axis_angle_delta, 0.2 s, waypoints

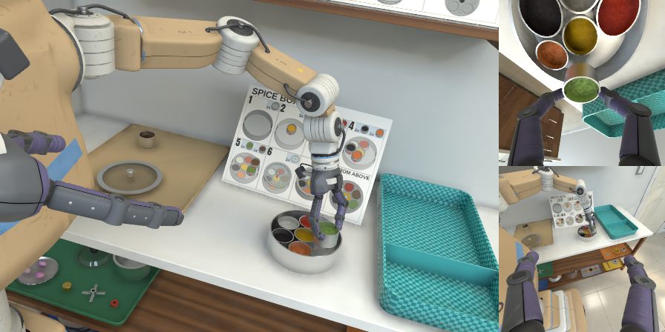R 279 -28 457, 18 86 -47, 96 -25 -8, 126, tips 0 -74 146, 0 74 147. L 487 476 102, 29 -17 -94, 49 87 0, 46, tips 0 31 146, 0 -31 146. Base. Camera 473 -286 659, -21 84 -50, 94 31 12

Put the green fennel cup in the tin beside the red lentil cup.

right position: 0.0 0.0 0.0; rotation: 0.88 -0.45 0.13 0.1
left position: 0.0 0.0 -0.4; rotation: 0.59 0.80 0.07 1.8; gripper: 3.2; thumb: 0.0 -0.9 -0.2; index: 0.0 1.3 -0.2
base: 0.0 0.0 0.0
